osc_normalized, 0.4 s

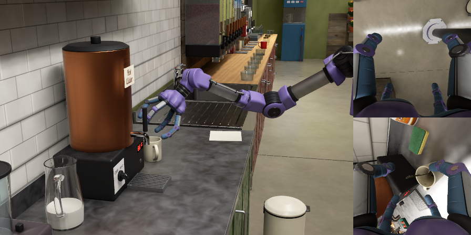R 799 -600 1059, 69 -10 -71, -40 77 -50, 124, tips 0 -72 179, 72 0 179, 0 71 178, -72 0 178. L 329 364 1341, 0 0 -100, 0 -100 0, 195, tips 0 110 179, 110 0 179, 0 -110 179, -110 0 179. Camera 1518 1080 1603, -43 -86 -27, -89 45 -2

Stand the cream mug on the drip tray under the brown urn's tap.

[-0.003, 0.000, -0.326, 0.000, 0.000, 0.000, -0.27, 0.000, 0.000, 0.000, 0.000, 0.000, 0.000, 0.000, 0.000, 0.000, 0.000, 0.000, 0.000, 0.000, 0.000, 0.000, 0.000, 0.000, 0.000, -1.00, 0.000, 0.000, 0.000, 0.000, 0.000, 0.000, 0.000, 0.000, 0.000, 0.000, 0.000, 0.000]
